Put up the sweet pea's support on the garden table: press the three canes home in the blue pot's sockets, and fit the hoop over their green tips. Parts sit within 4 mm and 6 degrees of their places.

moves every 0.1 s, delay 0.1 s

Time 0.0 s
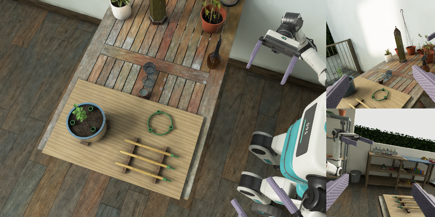C568 R592735379452507412412497548128e665793446 L564725274450511586587511549128e596792208

hold
R500498500 L500498500
R500494500e500494500 L500494500e500494500
R500488500e501488500 L500488500e500489501
R500483500e501483499 L500483500e500483501
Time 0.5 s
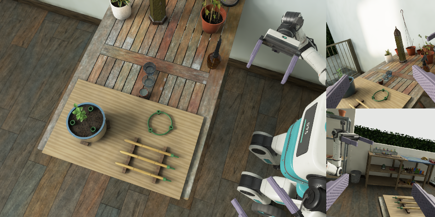C568 R592732379452507412412497548128e665790446 L564722274450510586587511549128e596789207

R500479500e500479500 L500479500e500479500
R500475500e498475502 L500475500e500474497
R500475500e498476502 L500475500e500475497
R500478500e499479500 L500478500e500478499
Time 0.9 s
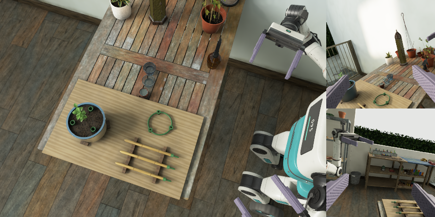C568 R592722379452507412412497548128e664780447 L564711274450511586587511549128e596778206

R500480500e500480499 L500480500e500480501
R500479500e500479500 L500479500e500479500
R500480500e500480500 L500480500e500480500
R500480500e500480500 L500480500e500480500
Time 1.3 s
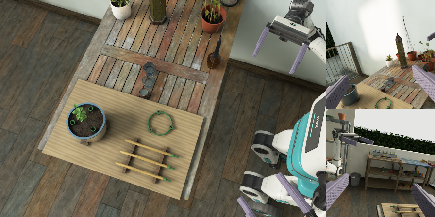C568 R592713379452507412412497548128e664771447 L564702274450511586587511549128e596769206

R500480500e500480500 L500480500e500480500
R500481500e501481500 L500481500e500481501
R500480500e500480500 L500480500e500480500
R500480500e500480500 L500480500e500480500
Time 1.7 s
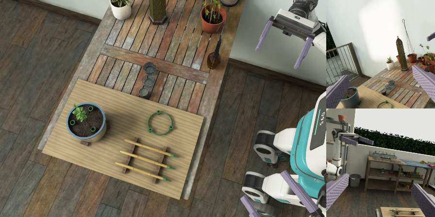C568 R592704379452507412412497548128e664762447 L564693274450511586587511549128e596760206

R500480500e500480500 L500480500e500480500
R500481500e500481500 L500481500e500481501
R500481500e501481499 L500481500e500482501
R500481500e501481499 L500482500e500482502
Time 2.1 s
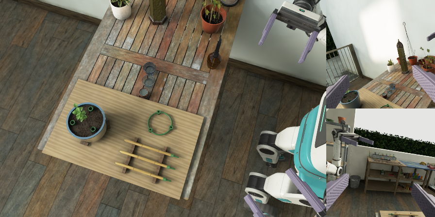C568 R592695379452507412412497548128e664753446 L564684274450510586587511549128e596752206

R500484500e502483498 L500484500e500484503
R500489500e503488498 L500489500e500489503
R500495500 L500494500
R500498500
